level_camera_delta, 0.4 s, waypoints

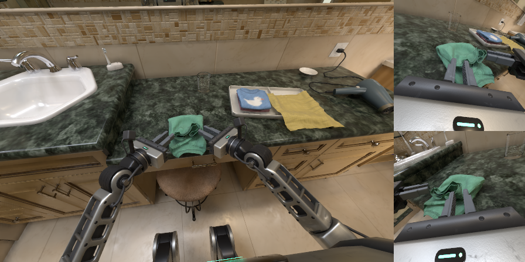R 27 379 344, -70 21 69, 71 5 70, 19. L -104 379 318, 47 21 86, 88 -5 -47, 16. Base. Head -6 48. Camera 432, 0 74 67, 100 0 0

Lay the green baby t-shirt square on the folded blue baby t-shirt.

R534481464492500491500 L479481461490500505500 B500500500
